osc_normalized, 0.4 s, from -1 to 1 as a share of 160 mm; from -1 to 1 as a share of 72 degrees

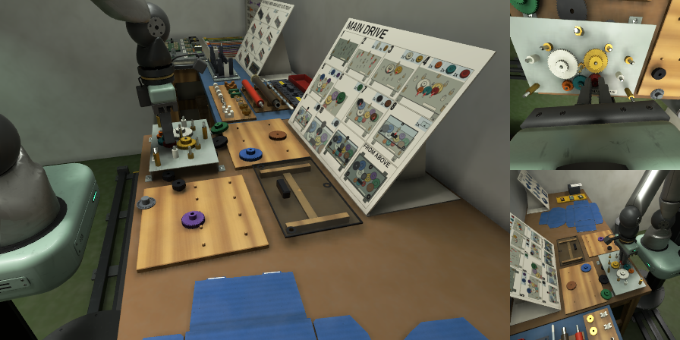R 324 129 62, 0 0 -100, 13 -99 0, 12. Base. Camera 363 -534 362, 19 83 -53, 97 -24 -2

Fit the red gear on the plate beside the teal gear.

[0.003, 0.004, -0.044, 0.000, 0.000, 0.000, 0.83, 0.000, 0.000, 0.000]
